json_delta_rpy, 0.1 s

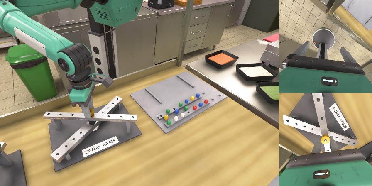R 445 -655 112, 1 -1 -100, 53 -85 1, 31. L 371 26 353, 1 0 -100, 0 -100 0, 110. Base. Camera 823 -899 549, -42 64 -65, 83 56 1

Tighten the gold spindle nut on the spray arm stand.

{"right": {"rotation": {"roll": 0.0, "pitch": 0.1, "yaw": -0.2}, "grip": 0.41}}
